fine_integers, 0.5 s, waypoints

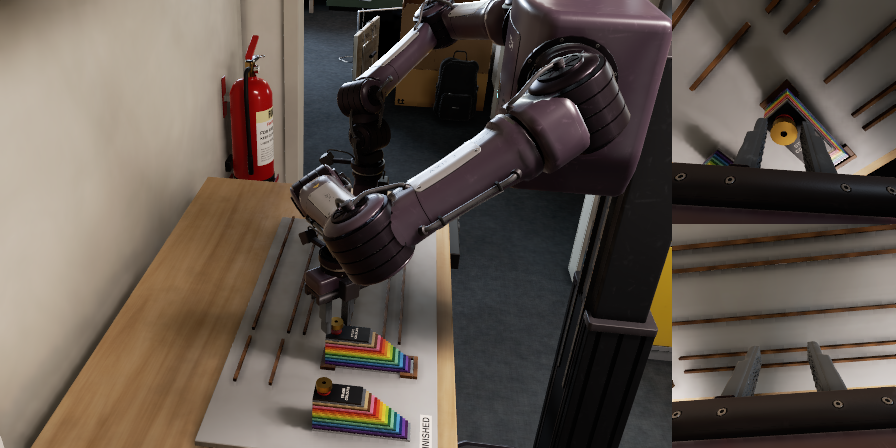R 360 -222 894, 0 0 -100, 2 -100 0, 48. L 379 59 845, 0 0 -100, -73 -69 0, 34. Base. Camera 262 1047 1632, 11 -86 -50, -99 -14 3
35971,-22227,89395,-31406,-320,-58,4809,37946,5907,84546,-28800,12441,36,3444,0,0,0

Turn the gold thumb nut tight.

35975,-22213,89338,-31430,-320,-50,4809,37936,5794,84606,-28740,12553,123,2044,-3,-16,3
